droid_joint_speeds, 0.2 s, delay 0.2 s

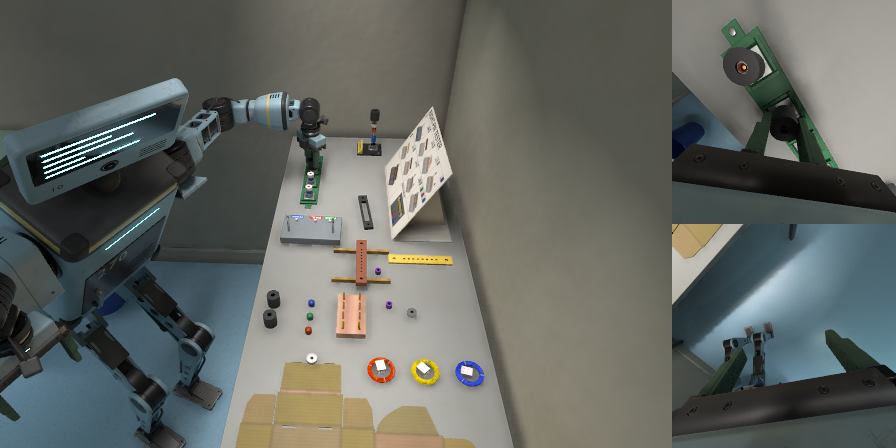R joints 33 116 23 125 126 -94 41, 340 -364 279, 0 0 -100, 0 -100 0, 110. L joints 133 113 -101 86 85 -90 43, 235 737 52, 0 1 -100, 94 -34 0, 34. Torso joints 358. Base. Camera 968 -504 983, -35 68 -65, 89 45 0

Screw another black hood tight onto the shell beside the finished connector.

[0.00, 0.00, 0.00, -0.01, 0.00, 0.00, 0.00, 0.00, -0.11, -0.05, 0.05, -0.07, 0.08, 0.01, -2.12, 0.73, -0.003, 0.000, 0.000, 0.00]
